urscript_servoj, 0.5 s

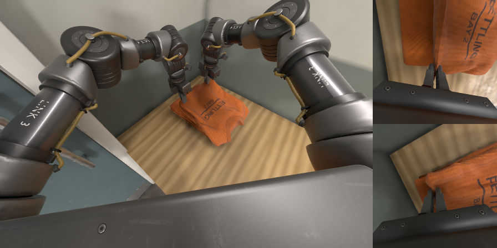R joints 103 8 -133 55 -56 22 -159, 720 -215 140, 21 -4 -98, -83 -54 -15, 7. L joints 97 -12 -111 52 -69 26 101, 591 -62 138, -5 -16 -99, -83 -54 13, 7. Torso joints 735. Base. Head -8 56. Camera 120 -10 619, 55 -8 -83, -14 -99 0
servoj([1.7954, 0.1392, -2.3155, 0.9643, -0.9687, 0.3848, -2.7737]) # right
rq_move(239) # right
servoj([1.6990, -0.2043, -1.9308, 0.9035, -1.1977, 0.4461, 1.7669]) # left
rq_move(239) # left
set_torso([0.735])
set_base([0.000, 0.000, 0.0000])
set_head([-0.1406, 0.9791])

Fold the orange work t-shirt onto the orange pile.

servoj([1.7114, 0.0586, -2.3398, 0.8065, -0.9084, 0.3831, -2.7709]) # right
rq_move(242) # right
servoj([1.6624, -0.2145, -2.0036, 0.8349, -1.1650, 0.4091, 1.7128]) # left
rq_move(244) # left
set_base([0.000, 0.000, 0.0003])
set_head([-0.1388, 0.9786])
